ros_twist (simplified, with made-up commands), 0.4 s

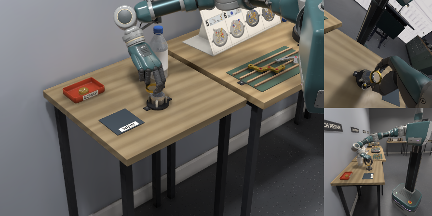R 508 -280 73, -4 0 -100, -68 73 3, 38, tips 15 21 124, 24 74 125, 6 74 125, -10 42 56, -22 41 51. Base. Camera 275 1134 946, 12 -82 -56, -99 -14 -1

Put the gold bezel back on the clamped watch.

twist: {linear: {x: -0.028, y: -0.015, z: -0.011}, angular: {x: 0.04, y: 0.00, z: 0.93}}
gripper: {position: 0.023}
thumb: {thumb_x: 0.000, thumb_y: 0.000, thumb_z: 0.000}
index: {index_x: 0.000, index_y: 0.000, index_z: 0.000}
middle: {middle_x: 0.000, middle_y: 0.000, middle_z: 0.000}
ring: {ring_x: 0.000, ring_y: 0.000, ring_z: 0.000}
little: {little_x: 0.000, little_y: 0.000, little_z: 0.000}
cmd_vel: {linear: {x: 0.000, y: 0.000}, angular: {z: 0.000}}
